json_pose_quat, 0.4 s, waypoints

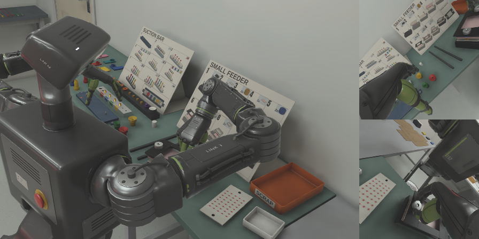R 397 -85 910, -1 1 -100, -100 -3 1, 19, tips 15 30 123, 23 64 125, 6 64 125, -10 43 56, -22 42 51. L 384 331 961, 1 0 -100, -91 42 0, 96, tips 15 12 123, 21 -106 124, 4 -106 125, -13 -107 122, -28 -104 102. Base. Camera -315 -624 1563, 66 56 -50, 67 -74 5
{"right": {"position": [0.397, -0.085, 0.910], "rotation": [0.003, -0.719, 0.695, 0.008], "gripper": 0.019, "thumb": [0.015, 0.030, 0.123], "index": [0.023, 0.064, 0.125], "middle": [0.006, 0.064, 0.125], "ring": [-0.010, 0.043, 0.056], "little": [-0.022, 0.042, 0.051]}, "left": {"position": [0.384, 0.331, 0.961], "rotation": [0.003, -0.538, 0.843, -0.001], "gripper": 0.096, "thumb": [0.015, 0.012, 0.123], "index": [0.021, -0.106, 0.124], "middle": [0.004, -0.106, 0.125], "ring": [-0.013, -0.107, 0.122], "little": [-0.028, -0.104, 0.102]}, "base": [0.000, 0.000, 0.000]}

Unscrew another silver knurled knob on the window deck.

{"right": {"position": [0.397, -0.084, 0.912], "rotation": [0.001, -0.643, 0.766, 0.002], "gripper": 0.021, "thumb": [0.015, 0.027, 0.124], "index": [0.023, 0.066, 0.125], "middle": [0.006, 0.066, 0.125], "ring": [-0.010, 0.042, 0.056]}, "left": {"rotation": [0.004, -0.538, 0.843, -0.001]}, "base": [0.000, 0.000, 0.001]}
